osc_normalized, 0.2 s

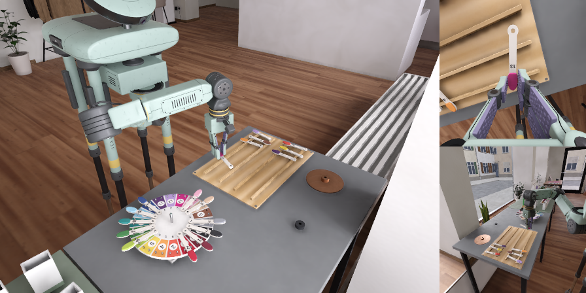R 551 70 81, 0 1 -100, -25 -97 -1, 17. Base. Camera 1204 -535 690, -61 57 -55, 68 73 -1

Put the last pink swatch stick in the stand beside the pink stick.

[0.078, -0.336, 0.038, -0.006, -0.003, -0.356, 0.80, 0.000, 0.000, 0.000]
